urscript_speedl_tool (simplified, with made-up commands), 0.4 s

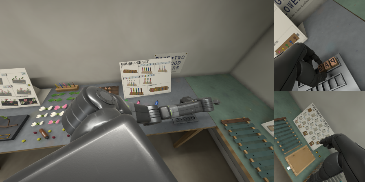R 603 191 -172, 0 100 0, 84 0 55, 96, tips 15 -12 123, 21 106 124, 4 106 125, -13 107 122, -28 104 102. L 364 635 398, -1 100 0, 15 0 -99, 12, tips 15 -27 124, 16 -64 125, 7 -45 64, -10 -42 56, -22 -42 51. Base. Head 57 48. Camera 670, 0 75 66, 100 0 0

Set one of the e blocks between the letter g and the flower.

right: speedl(in_tool([0.000, 0.001, 0.000, 0.00, 0.00, 0.00]), a=5)
right: rq_move(0)
right: set_thumb([0.000, 0.000, 0.000])
right: set_index([0.000, 0.000, 0.000])
right: set_middle([0.000, 0.000, 0.000])
right: set_ring([0.000, 0.000, 0.000])
right: set_little([0.000, 0.000, 0.000])
left: speedl(in_tool([-0.041, -0.014, -0.103, 0.00, 0.02, 0.02]), a=5)
left: rq_move(216)
left: set_thumb([0.000, -0.003, 0.000])
left: set_index([0.000, -0.004, 0.000])
left: set_middle([0.000, 0.003, 0.009])
left: set_ring([0.000, 0.002, 0.015])
left: set_little([0.002, 0.003, 0.013])
set_base([0.000, 0.000, 0.000])
set_head([0.00, 0.00])
